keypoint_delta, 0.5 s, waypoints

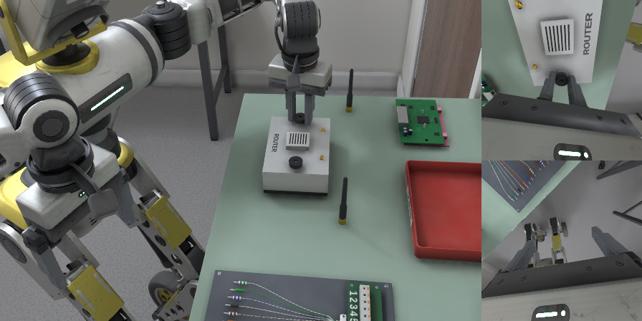R -223 512 440, 0 100 0, -56 0 -83, 110. L 73 649 868, 0 100 0, -90 0 43, 24. Base. Camera 725, -5 66 75, 100 7 0

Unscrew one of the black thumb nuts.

R499500500 L500498500489500503511500497 B500500500
